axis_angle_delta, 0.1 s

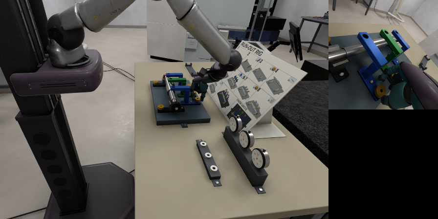R 566 -52 913, -1 0 -100, -34 94 0, 2, tips 1 35 124, 28 59 125, 7 44 76, -9 40 68, -21 39 61. Base. Camera 241 -740 1331, 20 81 -55, 98 -22 4

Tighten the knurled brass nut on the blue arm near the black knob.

position: 0.0 0.0 0.0; gripper: 0.0; thumb: 1.4 1.0 -0.1; index: -0.6 -1.4 -0.5; middle: 0.0 0.0 -0.1; ring: 0.0 0.0 0.0; little: 0.0 0.0 0.0
base: 0.0 0.0 0.0
